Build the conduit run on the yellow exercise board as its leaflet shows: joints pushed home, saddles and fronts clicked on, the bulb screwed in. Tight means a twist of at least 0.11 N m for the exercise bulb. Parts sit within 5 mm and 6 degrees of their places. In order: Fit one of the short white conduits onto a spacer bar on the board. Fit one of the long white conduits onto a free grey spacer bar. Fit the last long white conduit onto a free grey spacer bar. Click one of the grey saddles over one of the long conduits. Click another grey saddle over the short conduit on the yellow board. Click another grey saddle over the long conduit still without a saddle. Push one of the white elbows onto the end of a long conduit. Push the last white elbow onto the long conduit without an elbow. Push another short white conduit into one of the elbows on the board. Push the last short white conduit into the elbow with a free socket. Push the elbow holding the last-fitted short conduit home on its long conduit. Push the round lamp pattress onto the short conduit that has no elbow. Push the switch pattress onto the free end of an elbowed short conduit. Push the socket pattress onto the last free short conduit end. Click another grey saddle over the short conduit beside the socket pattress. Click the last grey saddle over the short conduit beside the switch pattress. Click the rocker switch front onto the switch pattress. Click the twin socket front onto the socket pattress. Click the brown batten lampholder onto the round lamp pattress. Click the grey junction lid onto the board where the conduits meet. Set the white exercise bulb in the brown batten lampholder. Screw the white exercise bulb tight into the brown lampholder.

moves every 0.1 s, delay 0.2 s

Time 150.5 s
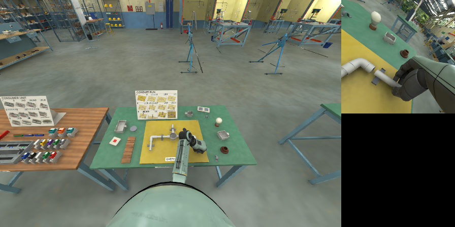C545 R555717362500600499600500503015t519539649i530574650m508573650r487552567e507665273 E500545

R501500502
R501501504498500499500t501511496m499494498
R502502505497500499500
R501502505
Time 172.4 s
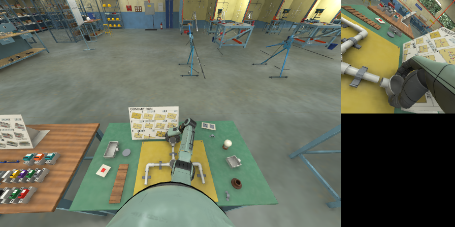C545 R505717384500600500403500523059t520516649i531593650m508594650r487551567e515652299 E500545

hold
hold
R499501497
R499501495
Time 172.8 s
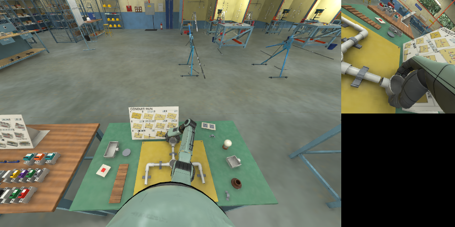C545 R505717384500600500403500523059t520516649i531593650m508594650r487551567e515652299 E500545

R499501494500501500500
R499501494
R499501494
R500501494
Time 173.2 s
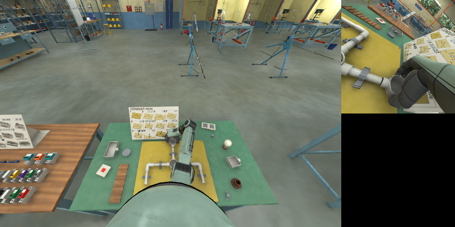C545 R504717382500600500403500524059t520516649i531593650m508594650r487551567e514654296 E500545

R500501494
R500501494
R500501494
R501501494
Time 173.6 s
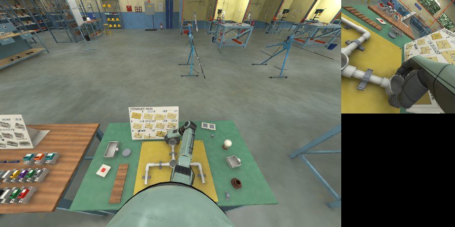C545 R504717380500600500403500524059t520516649i531593650m508594650r487551567e514656294 E500545

R501501495
hold
hold
hold
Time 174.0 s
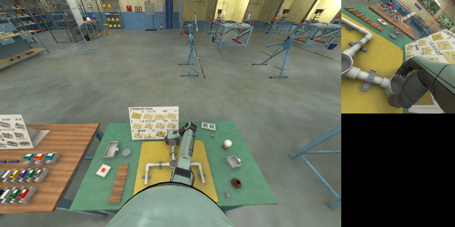C545 R504717377500600500403500524059t520516649i531593650m508594650r487551567e514657292 E500545

Rt500510499i500495499m500495499
R500500500t500502500i500499500m500499500
Rt500499500i500501500m500501500
R500499500
Ri500501500m500501500
R500497500t500499500i500501500m500501500
R500489500t500496500i500505500m500504500
R501481500t500492500i500509500m500509500r500498505
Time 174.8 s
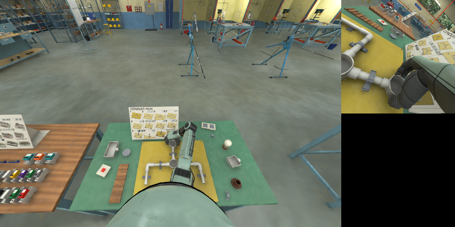C545 R504716377500600500403500524063t520513649i531595650m508596650r487551567e514657292 E500545

R509474497500504500500t500491500i500511500m500511500r500499506
R519471494500509500500t500491500i500510500m500510500r500500508
R534480489499512500500t500496500r500499507
R546491486499513500500
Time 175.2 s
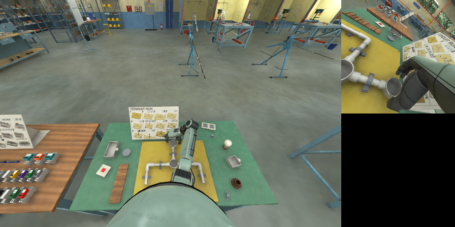C545 R509706376501600500405500530083t519504649i531606650m508607650r487550573e515658289 E500545

R551498484500513500500r500498504
R552500484500512500500
R551501484499512500500
R551500484499512500500
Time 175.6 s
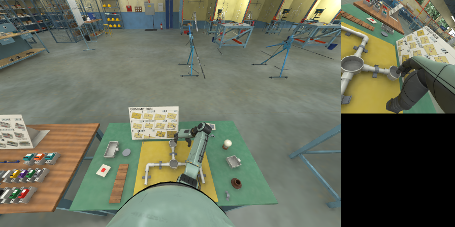C545 R530703369500600500412500548088t519503649i531609650m508610650r487548579e521659283 E500545

R551500484500512499500
R552500485500512499500
R552500484500512499500
R551500484500512499500
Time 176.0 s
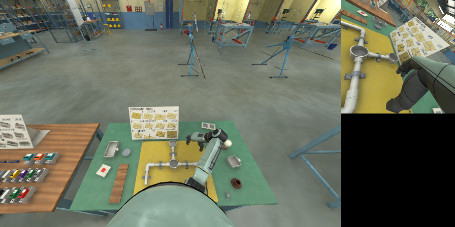C545 R553703363499600500423500563088t519503649i531609650m508610650r487548580e529659280 E500545

R551500484499512499500
R551500484499512499500
R551500484500512499500
R551500484500512499500
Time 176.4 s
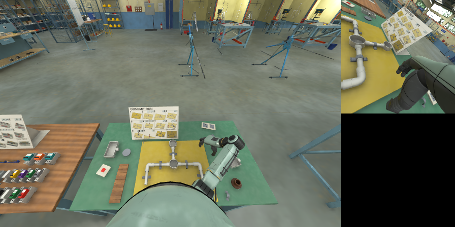C545 R576703356500600500436500577088t519503649i531609650m508610650r487548580e537657277 E500545

R551499485500513499500
R551500484500513499500
R551501484500512499500
R550502485500512499500
